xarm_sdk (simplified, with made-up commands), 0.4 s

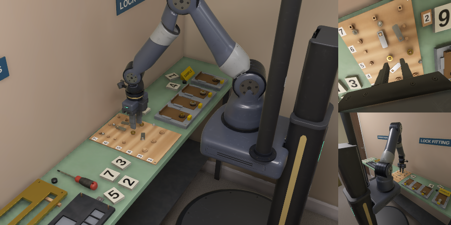R 444 129 48, -1 -1 -100, -4 -100 1, 31. Base. Camera -260 1253 1008, 37 -74 -57, -89 -46 2
arm.set_servo_cartesian([444.3, 128.7, 48.2, 179.6, 0.5, -2.4])
arm.set_gripper_position(238)
base.move(0.0, 0.0, 0.0)

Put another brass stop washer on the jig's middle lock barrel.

arm.set_servo_cartesian([452.8, 141.6, 34.5, 179.7, 0.5, -1.6])
base.move(0.0, 0.1, 0.0)
